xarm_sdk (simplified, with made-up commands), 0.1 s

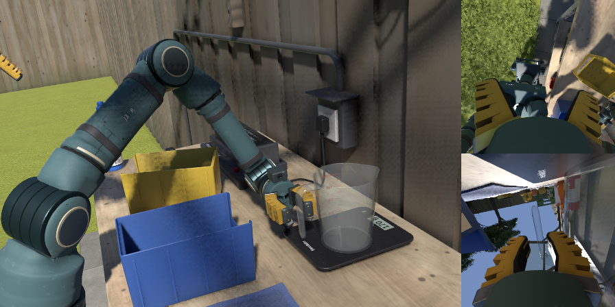R 2 -618 104, -100 7 0, -7 -100 5, 30. L 458 -79 379, 0 0 -100, 0 -100 0, 87. Camera -683 -286 506, 90 -28 -34, -33 -94 -11
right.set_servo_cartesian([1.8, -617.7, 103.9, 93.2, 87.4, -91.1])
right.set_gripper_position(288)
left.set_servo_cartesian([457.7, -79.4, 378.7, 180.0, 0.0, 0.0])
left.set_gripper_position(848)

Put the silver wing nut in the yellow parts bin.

right.set_servo_cartesian([29.8, -619.4, 103.5, 110.6, 85.2, -75.7])
right.set_gripper_position(273)
left.set_servo_cartesian([458.0, -79.6, 378.5, 180.0, 0.0, 0.0])
